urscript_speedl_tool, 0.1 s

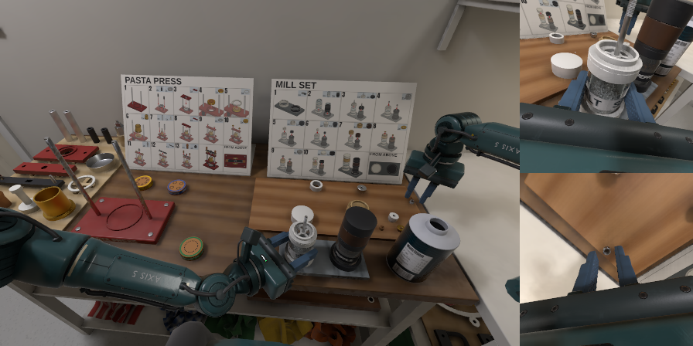R 427 453 445, 0 100 0, -82 0 57, 25. L 89 438 284, 80 18 57, 58 0 -82, 51. Base. Camera 493, 0 64 77, 100 0 0

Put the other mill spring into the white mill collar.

speedl(in_tool([-0.006, 0.003, 0.027, 0.00, 0.00, 0.00]), a=5) # right
rq_move(197) # right
speedl(in_tool([0.000, 0.000, 0.000, 0.00, 0.00, 0.00]), a=5) # left
rq_move(159) # left
set_base([0.000, 0.000, 0.00])
